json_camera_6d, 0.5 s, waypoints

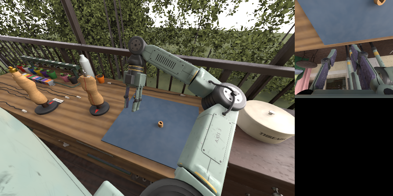R -74 34 465, -16 97 21, 89 23 -39, 38. Base. Camera 506, 0 -75 -66
{"arm": {"position": [-0.074, 0.034, 0.465], "rotation": [0.422, -0.121, 0.899, 0.892, 0.232, -0.388], "gripper": 0.038}, "base": [0.000, 0.000, 0.000]}

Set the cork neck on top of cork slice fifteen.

{"arm": {"position": [0.018, 0.075, 0.486], "rotation": [-0.216, -0.178, 0.960, 0.952, -0.257, 0.166], "gripper": 0.038}, "base": [0.000, 0.000, 0.000]}
